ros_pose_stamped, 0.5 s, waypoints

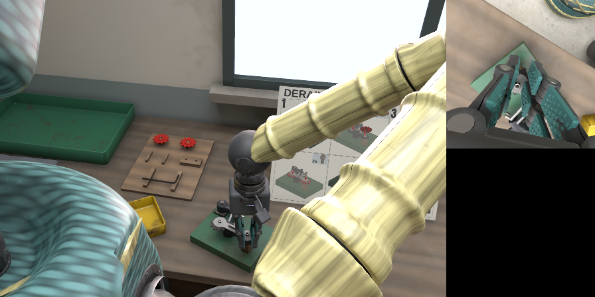R 524 -192 95, 0 0 -100, -18 98 0, 15. Camera -182 -251 897, 77 12 -62, 15 -99 -1
pose: {position: {x: 0.5238, y: -0.1922, z: 0.0952}, orientation: {x: 0.090, y: -0.996, z: -0.001, w: 0.001}}
gripper: {position: 0.0146}

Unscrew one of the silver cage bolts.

pose: {position: {x: 0.5277, y: -0.1799, z: 0.0954}, orientation: {x: -0.375, y: -0.927, z: 0.001, w: 0.003}}
